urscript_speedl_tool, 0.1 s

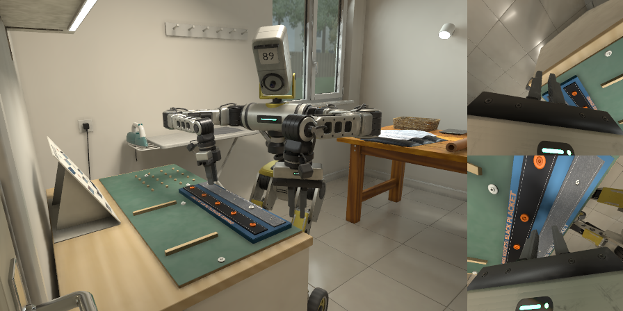R -94 361 1046, 11 99 -5, 35 0 94, 27. L 144 314 646, 0 100 0, -96 0 26, 14. Base. Camera 1245, -1 25 97, 100 4 0

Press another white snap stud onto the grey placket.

speedl(in_tool([0.178, 0.109, -0.023, -0.10, 0.01, -0.56]), a=5) # right
rq_move(192) # right
speedl(in_tool([0.000, 0.000, 0.000, 0.00, 0.00, 0.00]), a=5) # left
rq_move(223) # left
set_base([0.000, 0.000, 0.00])
